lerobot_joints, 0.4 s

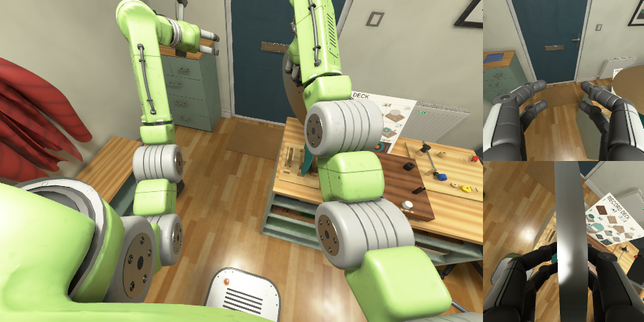R joints -21 71 34 18 36 -138 123, 715 -28 482, 31 -17 -93, 50 -81 31, 8, tips 18 -11 144, 18 13 145, -18 13 145, -18 -12 145. L joints 20 23 67 54 61 -103 103, 723 303 548, 87 -20 -45, -22 -97 0, 52, tips 18 34 146, 18 -34 147, -18 -35 147, -18 35 147. Torso joints 834. Base. Head 15 54. Camera 109 22 811, 56 15 -81, 26 -97 0
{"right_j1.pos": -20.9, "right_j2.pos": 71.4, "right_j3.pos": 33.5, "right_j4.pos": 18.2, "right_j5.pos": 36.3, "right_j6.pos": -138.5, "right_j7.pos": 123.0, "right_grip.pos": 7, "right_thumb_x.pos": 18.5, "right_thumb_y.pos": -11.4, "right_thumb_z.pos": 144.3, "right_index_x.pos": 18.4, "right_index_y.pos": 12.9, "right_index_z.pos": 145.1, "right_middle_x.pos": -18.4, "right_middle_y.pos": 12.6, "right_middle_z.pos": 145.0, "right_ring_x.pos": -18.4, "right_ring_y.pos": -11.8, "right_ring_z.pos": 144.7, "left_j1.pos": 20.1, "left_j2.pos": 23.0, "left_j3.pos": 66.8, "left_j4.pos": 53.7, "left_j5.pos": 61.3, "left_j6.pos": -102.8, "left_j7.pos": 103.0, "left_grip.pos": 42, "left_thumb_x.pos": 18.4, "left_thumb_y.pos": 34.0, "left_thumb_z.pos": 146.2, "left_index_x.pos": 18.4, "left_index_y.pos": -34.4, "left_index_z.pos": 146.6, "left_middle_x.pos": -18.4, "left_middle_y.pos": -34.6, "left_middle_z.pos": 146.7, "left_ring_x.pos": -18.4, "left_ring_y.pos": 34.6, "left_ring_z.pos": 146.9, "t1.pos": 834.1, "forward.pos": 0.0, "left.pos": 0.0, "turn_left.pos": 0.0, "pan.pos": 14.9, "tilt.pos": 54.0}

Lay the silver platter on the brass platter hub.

{"right_j1.pos": -16.9, "right_j2.pos": 58.4, "right_j3.pos": 39.5, "right_j4.pos": 38.2, "right_j5.pos": 28.3, "right_j6.pos": -134.5, "right_j7.pos": 93.2, "right_grip.pos": 0, "right_thumb_x.pos": 18.5, "right_thumb_y.pos": 29.4, "right_thumb_z.pos": 111.5, "right_index_x.pos": 18.4, "right_index_y.pos": -42.0, "right_index_z.pos": 89.1, "right_middle_x.pos": -18.4, "right_middle_y.pos": -41.4, "right_middle_z.pos": 90.3, "right_ring_x.pos": -18.4, "right_ring_y.pos": 41.3, "right_ring_z.pos": 92.5, "left_j1.pos": 20.1, "left_j2.pos": 23.0, "left_j3.pos": 67.0, "left_j4.pos": 53.8, "left_j5.pos": 61.3, "left_j6.pos": -102.9, "left_j7.pos": 103.1, "left_grip.pos": 42, "left_thumb_x.pos": 18.4, "left_thumb_y.pos": 34.7, "left_thumb_z.pos": 146.2, "left_index_x.pos": 18.4, "left_index_y.pos": -34.2, "left_index_z.pos": 146.6, "left_middle_x.pos": -18.4, "left_middle_y.pos": -34.2, "left_middle_z.pos": 146.7, "left_ring_x.pos": -18.4, "left_ring_y.pos": 34.8, "left_ring_z.pos": 146.8, "t1.pos": 834.1, "forward.pos": 0.0, "left.pos": 0.0, "turn_left.pos": 0.0, "pan.pos": 14.9, "tilt.pos": 53.9}
